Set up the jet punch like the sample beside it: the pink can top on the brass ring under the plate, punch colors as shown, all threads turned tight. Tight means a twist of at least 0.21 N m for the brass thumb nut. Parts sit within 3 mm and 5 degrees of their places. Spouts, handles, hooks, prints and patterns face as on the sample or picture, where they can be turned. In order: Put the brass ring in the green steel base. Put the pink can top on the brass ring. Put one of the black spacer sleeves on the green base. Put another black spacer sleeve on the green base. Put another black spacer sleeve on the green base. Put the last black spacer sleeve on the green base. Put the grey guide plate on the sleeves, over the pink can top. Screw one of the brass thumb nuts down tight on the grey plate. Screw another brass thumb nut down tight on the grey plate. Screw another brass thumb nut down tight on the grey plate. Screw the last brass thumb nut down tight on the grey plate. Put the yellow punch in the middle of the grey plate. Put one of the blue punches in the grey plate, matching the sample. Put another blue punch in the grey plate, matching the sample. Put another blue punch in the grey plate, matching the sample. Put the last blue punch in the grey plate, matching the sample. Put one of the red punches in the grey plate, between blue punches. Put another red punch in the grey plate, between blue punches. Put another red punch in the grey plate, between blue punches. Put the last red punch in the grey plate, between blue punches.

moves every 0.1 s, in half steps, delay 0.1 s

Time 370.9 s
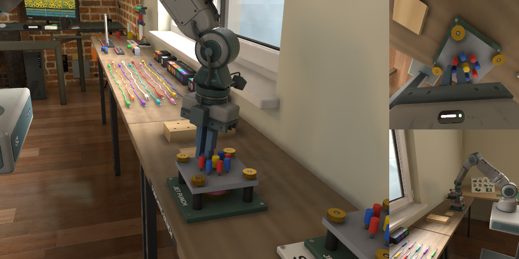C520 R505586437491600504579510439011e450466456

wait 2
R500498500
R500496500
R500494500500494498500
R500492500500486498500
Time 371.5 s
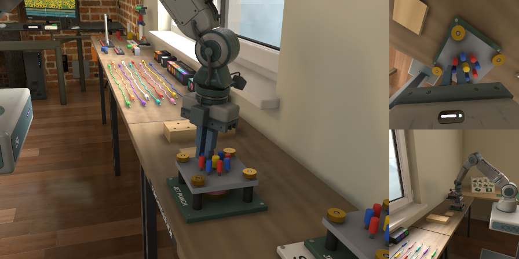C520 R504586437491600504580509441011e450466456

R500494500502478498500
R500498500503472496500
R500500500501472496500
R500500500500478498500
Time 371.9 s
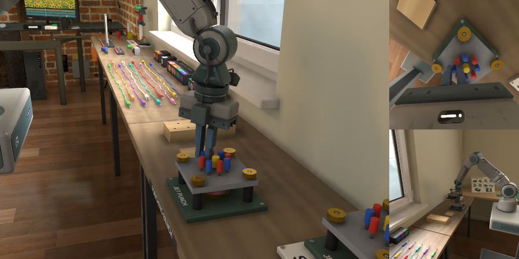C520 R504585438493600503590508456011e449464454

R500502500500486498500
hold
hold
hold
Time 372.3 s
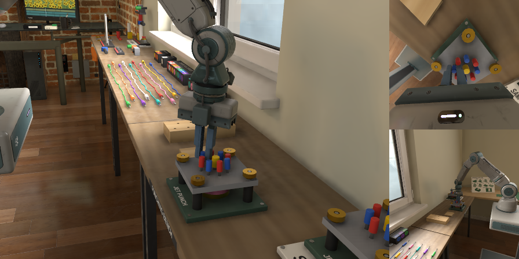C520 R504585438493600503592507462011e449464453

R500500500500500500510
R500500500500500500504
hold
R500500500
hold
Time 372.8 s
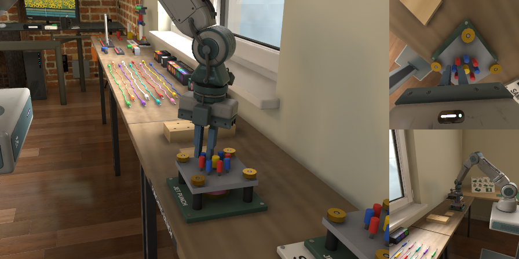C520 R504585438493600503592507462015e449464453

hold
R500496500
R500490500
R500482498
R502478498
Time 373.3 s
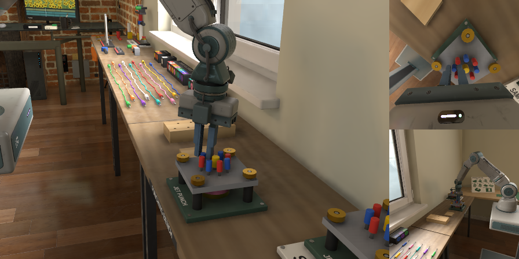C520 R504584437493600503592507462015e448463453

R502482500
R500492500
hold
hold
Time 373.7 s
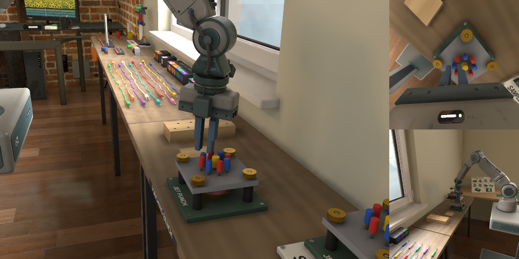C520 R505581437493600503592507462015e447462453

hold
R502496500500504500500
R504492501500512500500
R506492501500522500500
R506496501500530498500e499502516
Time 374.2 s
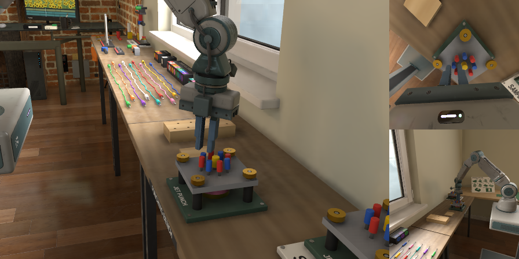C520 R505580437494600504590507457015e447462454

R506498501500536498500
R508500503498538500500
R508500501498540500500
R508500501500540498500
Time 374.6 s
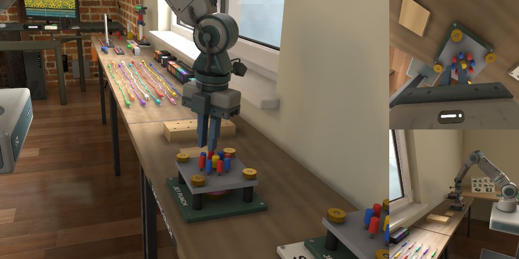C520 R507580438495600504575506434015e447463457

R508500503500540498500
R508500501500538500500
R510500504500538500500
R508500503500540500500
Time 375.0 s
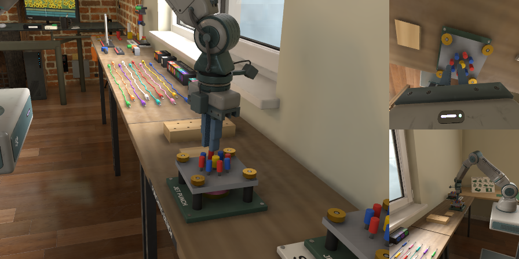C520 R508580438497600505553506415015e448464460

R506502503502540498500
R508502501502538498500
R508500501500538500500
R508500503500540500500
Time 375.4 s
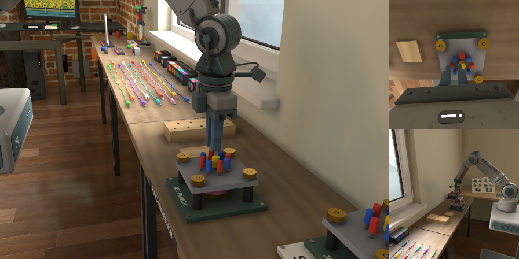C520 R510580438500600506526506404015e448465462

R508500503502540500500
R508500501502540500500
R508502501502538500500
R508502503502538500500e504510515
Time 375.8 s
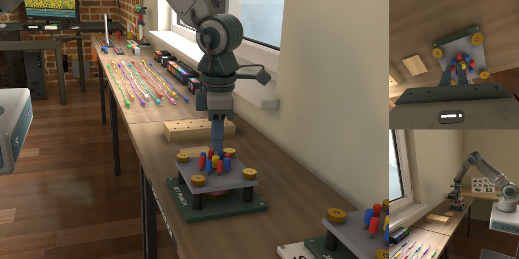C520 R512580439502600507496507400015e449466464

R508502501502536500500e504510515
R506502501502534500500e504508513
R504504501502524500500
R502506500502514500500
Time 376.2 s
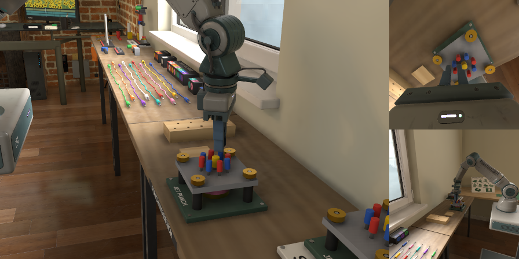C520 R513581439503600508471508405015e449468467

R502506500
R502502500500502498500
hold
R500498500500500500500
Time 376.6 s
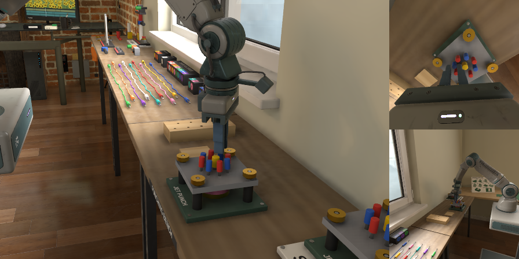C520 R514582440504600508467509406015e450468466

R500500500
hold
hold
R500502500500496500500
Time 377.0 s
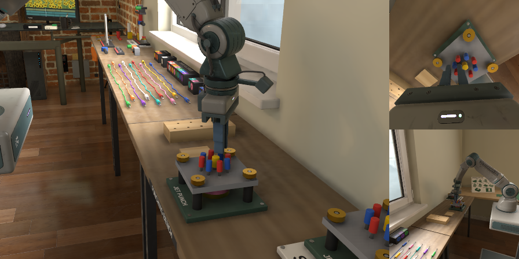C520 R514582440504600508467509406015e450468466

R498506498500494500500
R498510498
R500512500500498500500
R502514502
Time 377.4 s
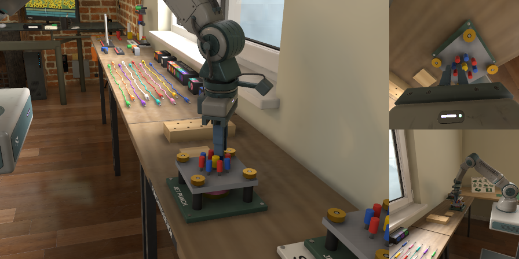C520 R513583439503600508469509405015e450469466

R502514502
R500512502
R500508500
R500504500
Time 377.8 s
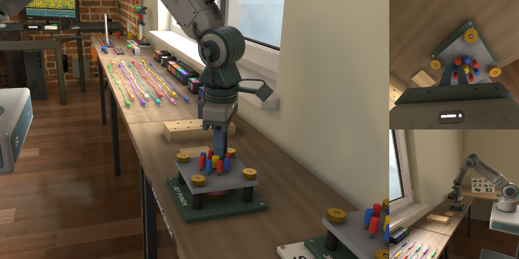C520 R514586440503600508470509405015e452470466

hold
hold
R500500500500500500485
hold
hold
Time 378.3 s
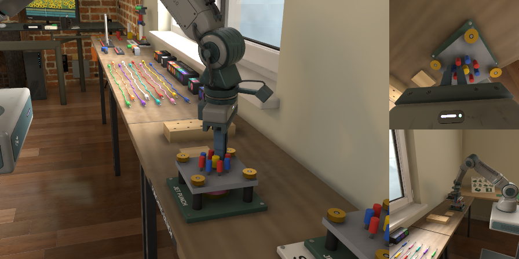C520 R514586440503600508470509405011e452471466

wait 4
R500496500
R500494500500502500500
R500492500500510500500
R500494500500518500500
R500496500500526502500
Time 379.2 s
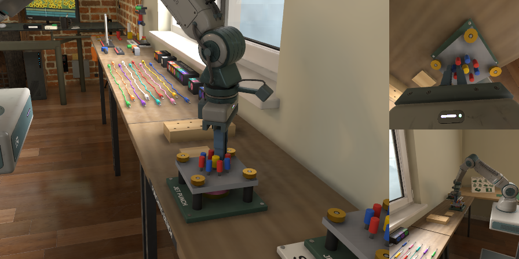C520 R514586440503600508467509406011e452470466

R500496500500530502500
R500498500500524502500
R500500500500516500500
R500500500500510500500
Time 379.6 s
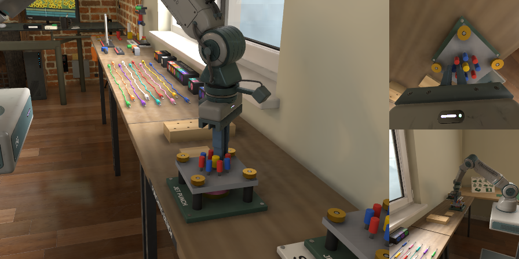C520 R514586440503600507450507414011e452471469

hold
hold
R500500500500500500510
R500500500500500500504
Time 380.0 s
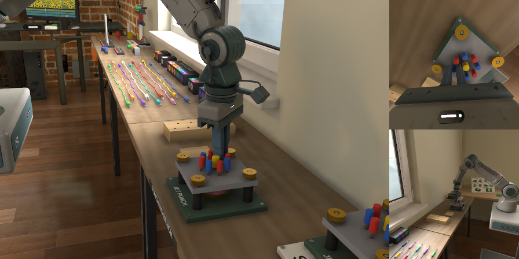C520 R514586440503600507446507416011e452472469

hold
hold
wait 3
R500494498
R498486498
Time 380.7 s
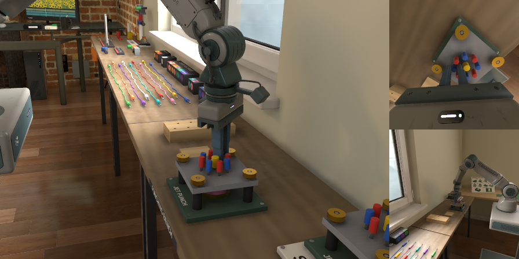C520 R514586440503600507446507416015e451471469

R498480498500496498500
R498480500500492498500
R500486500500484500500
R500492500500476498500
